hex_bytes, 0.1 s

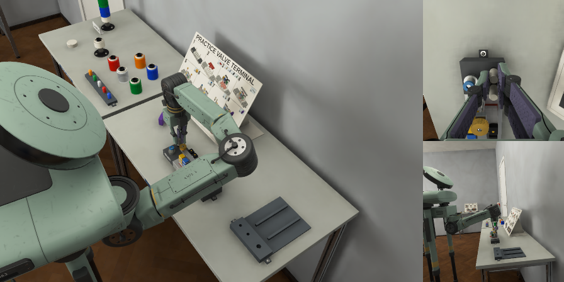R -112 1049 1045, 0 100 0, 82 0 57, 13. Base. Camera 1115, 1 71 70, 100 -1 0

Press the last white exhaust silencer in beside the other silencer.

80080081B800800800FFF800800800
